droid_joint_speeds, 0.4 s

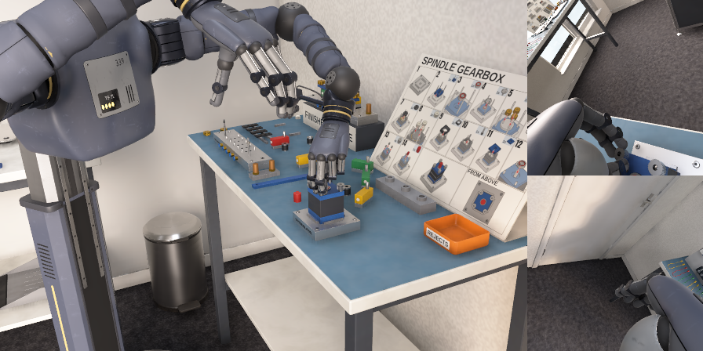R joints 100 43 -67 102 -108 98 -126, 559 -183 383, 0 0 -100, 100 0 0, 96, tips 15 -12 123, 21 106 124, 4 106 125, -13 107 122, -28 104 102. L joints 97 50 -113 98 123 -45 -53, 505 163 108, -1 1 -100, -11 99 1, 7, tips 14 -36 124, 24 -58 125, 6 -57 125, -9 -40 58, -21 -40 53. Torso joints 742. Base. Camera 939 -806 575, -47 80 -38, 87 49 -5

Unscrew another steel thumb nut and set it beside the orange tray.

[0.00, 0.00, 0.00, 0.01, 0.00, 0.00, 0.01, 0.00, 0.000, 0.000, 0.000, 0.000, 0.000, 0.000, 0.000, 0.000, 0.000, 0.000, 0.000, 0.000, 0.000, 0.000, 0.000, 0.57, -0.05, -0.77, 0.47, -1.06, 0.80, 2.05, 1.00, 0.000, 0.000, 0.000, 0.000, 0.000, 0.000, 0.000, 0.000, 0.000, -0.002, -0.002, -0.001, -0.001, -0.002, -0.003, 0.003, 0.000, 0.000, 0.000]
